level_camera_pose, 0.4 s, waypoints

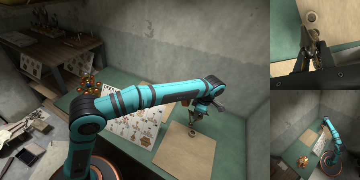R 364 605 453, 0 100 0, -53 0 -85, 22. Camera 805, 2 67 74, 100 -2 0
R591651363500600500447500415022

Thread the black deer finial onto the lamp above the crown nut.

R568640374500600500446500416010
